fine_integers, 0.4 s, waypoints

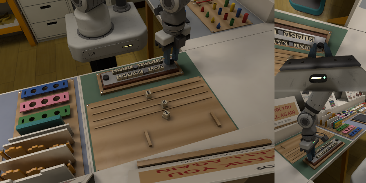R 382 229 844, 0 0 -100, -31 95 0, 25. Camera 922 -12 1349, -64 13 -75, 27 96 -6
38160,22890,84363,-4994,31001,23,2471

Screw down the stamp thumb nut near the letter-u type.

38170,22897,84324,461,31397,16,0
